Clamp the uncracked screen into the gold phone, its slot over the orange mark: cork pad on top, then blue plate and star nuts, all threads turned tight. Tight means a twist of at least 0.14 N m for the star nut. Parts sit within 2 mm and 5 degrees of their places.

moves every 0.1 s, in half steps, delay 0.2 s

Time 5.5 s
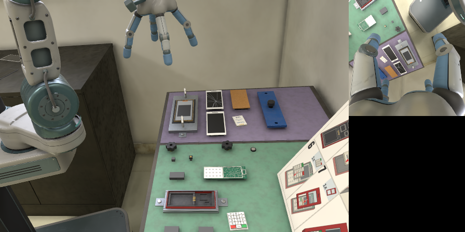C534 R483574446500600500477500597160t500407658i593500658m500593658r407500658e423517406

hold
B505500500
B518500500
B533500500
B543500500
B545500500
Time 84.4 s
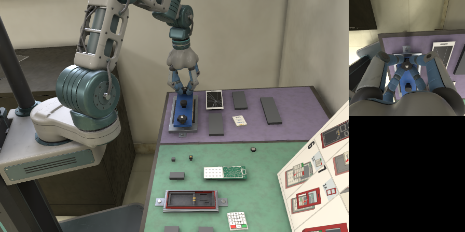C534 R497632491499600500543500410027t500477657i521500656m500523658r479500657e462529440

R500500498500602498500e498504499
R500498498500564500500
hold
hold
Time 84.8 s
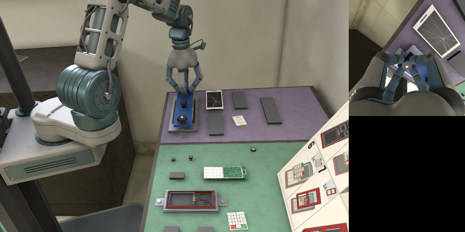C534 R497632491500600500477500403027t500477657i521500656m500523658r479500657e462530439

R500498498500500500500
Ri487500494m500479489
hold
Rt500509496i490500496m500484492r511500495
Rt500503499i497500499m500495498r504500499
R501498498500496500500t500499500i501500500m500501500r499500500
R501500498500482500500t500497500i503500500m500503500r497500500
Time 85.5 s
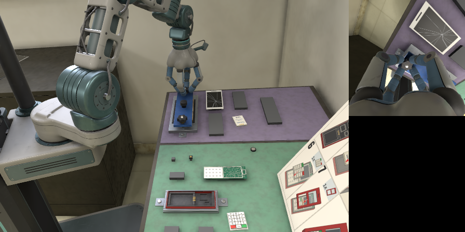C534 R497632491500600500476500403027t500477657i522500656m500523658r479500657e462530439

R500500498500462500500t500495500i505500500m500505500r495500500
R500500500500430500500t500493499i508500500m500508499r492500499
R500500500500402500500t500494500i506500501m500506500r492500500
R500500500500390500500t500497500i504500501m500503500r495500500
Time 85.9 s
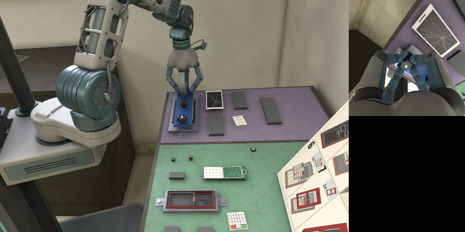C534 R497632490500600500496500400035t500473658i525500657m500527658r475500657e462529439

R500500500500388500500
R500500500500386500500t500501500i501500500
R500500500500386500500i501500500e500506498
R500500500500388500500
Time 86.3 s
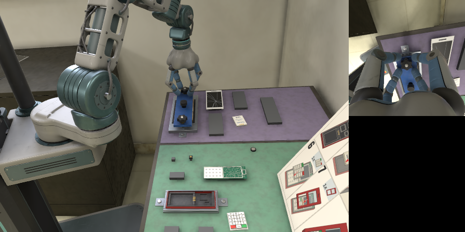C534 R497632490500600500569500428044t500468657i530500657m500531658r469500657e462529440

R500500500500388500500
R499500502500388500500
R500500500500388500500
R500498500500386500500
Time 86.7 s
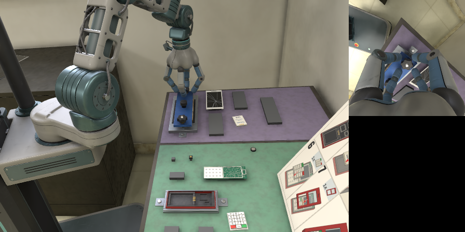C534 R497632490500600500600500502043t500469657i531500657m500531658r469500657e462529439

R500500500500386500500
R500500500500388500500e499506496
R500500500500388500500
R500500500500388500500
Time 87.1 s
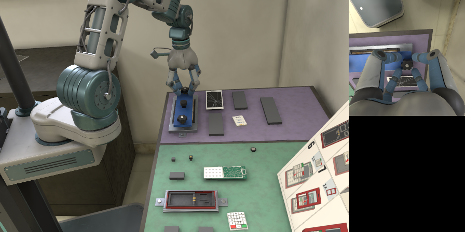C534 R497632490500600500565500576043t500469657i531500657m500531658r469500657e462530439

R500500500500388500500
R500500500500388500500
R500498500500386498500
R500500500500386498500
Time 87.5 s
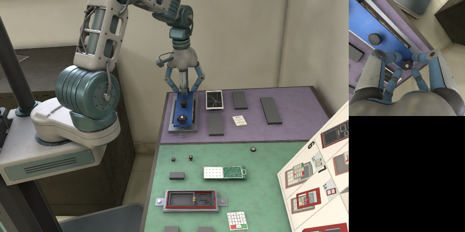C534 R497632490500600500488500599043t500469657i531500657m500531658r469500657e462530439

R500500500500388500500
R500500500500390500500e500504498
R500500500500400500500
R498500500500438498500
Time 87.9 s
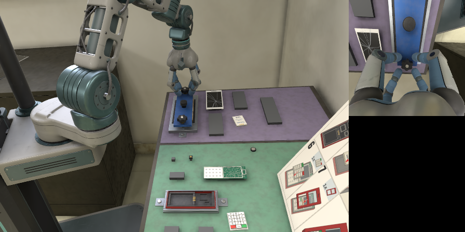C534 R497632490500600500419500558043t500469657i531500657m500531658r469500657e462529439

R500500500500476498500
hold
hold
Rt500505500i494500500m500493500r505500501
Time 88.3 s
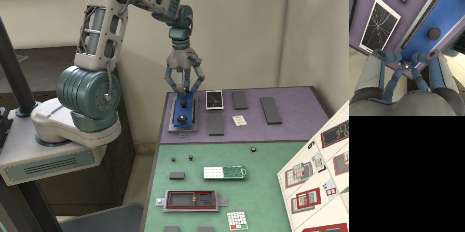C534 R497632490500600500403500523043t500469657i531500657m500531658r469500657e462530439

R500500500500504500500t500511500i488500500m500487500r511500501
R500500500500520500500t500512500i488500500
R500500500500538500500t500512500i488500500m500488500r513500500
R500500500500570500500t500500498i496500497m500496497r504500497
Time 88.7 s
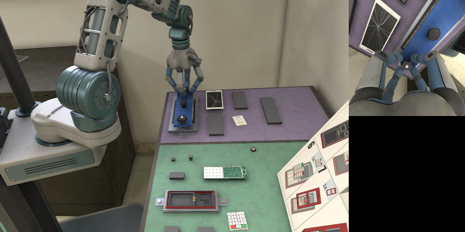C534 R497632490500600500404500529026t500477658i524500658m500523658r475500658e462530439

R500502500500598502500t500504496i489500493m500488493r511500493
R500502500500610502500t500508493i482500489m500481488r518500489e501504498
R500500500500612500500t500510495m500482490
R502498500500614500500t500509496
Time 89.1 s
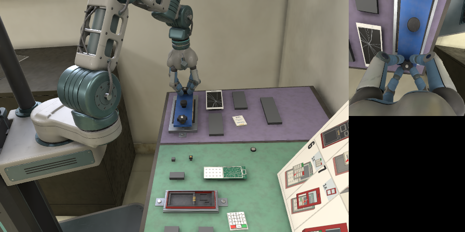C534 R497632490500600500440500580024t500478656i523500657m500521657r476500657e462530439

R502498500500614500500t500508496
R502498500500612500500
R502498500500612500500e499502496
R502498500500614500500
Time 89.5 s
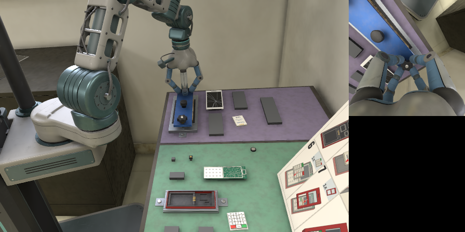C534 R496632491500600500519500598023t500479656i523500657m500521657r476500657e462529440

R501496498500614500500
R501498498500614500500
R501498498500614500500
R501498498500612500500
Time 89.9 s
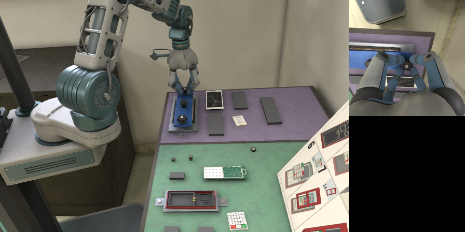C534 R496632491500600500585500552023t500479656i523500657m500521657r476500657e462530440

R501498498500612500500e499504494
R501498498500614500500
R501496498500610500500
R500498498500592500500
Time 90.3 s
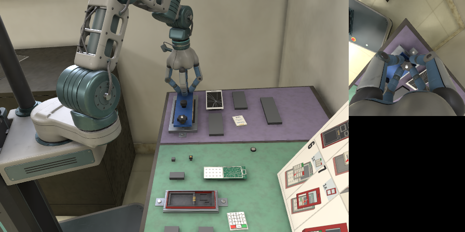C534 R497632491500600500596500472023t500478656i523500657m500521657r477500657e462530440

R500498498500574500500
R500496498500562500500
R500498498500556500500
R500498498500554500500
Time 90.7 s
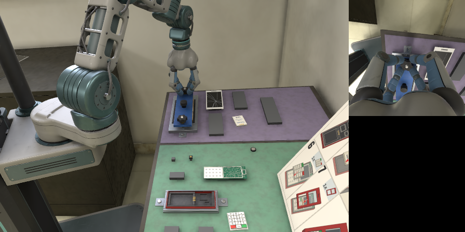C534 R497632491500600500564500423024t500478656i523500657m500521657r476500657e462530440

R500498498500554500500
R500498498500554500500
R500498498500552500500
R500498498500540500500
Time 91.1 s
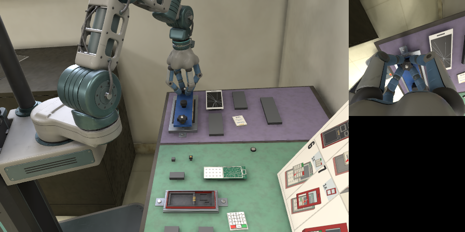C534 R497632491500600500530500405024t500478656i522500657m500521657r477500657e462529440

R500498498500528500500e496502493
R500500500500492500500
hold
Rt500510496i485499492m500485492r516499492
